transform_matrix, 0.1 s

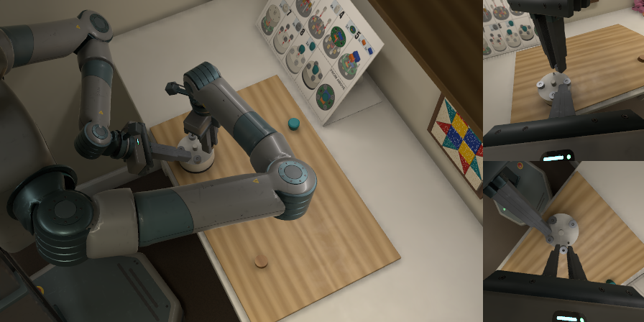R 498 -44 93, -1 0 -100, 92 38 -1, 19. L 433 -23 72, 73 -31 -61, -39 -92 0, 0. Base. Camera 34 -846 1534, 30 42 -86, 79 -61 -2
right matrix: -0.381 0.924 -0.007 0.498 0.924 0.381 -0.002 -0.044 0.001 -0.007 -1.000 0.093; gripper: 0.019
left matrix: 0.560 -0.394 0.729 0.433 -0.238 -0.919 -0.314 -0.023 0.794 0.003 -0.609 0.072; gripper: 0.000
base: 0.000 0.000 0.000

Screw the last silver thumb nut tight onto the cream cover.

right matrix: -0.482 0.876 -0.003 0.504 0.876 0.482 0.000 -0.029 0.002 -0.002 -1.000 0.093; gripper: 0.013
left matrix: 0.567 -0.394 0.723 0.433 -0.244 -0.919 -0.310 -0.023 0.786 0.000 -0.618 0.069
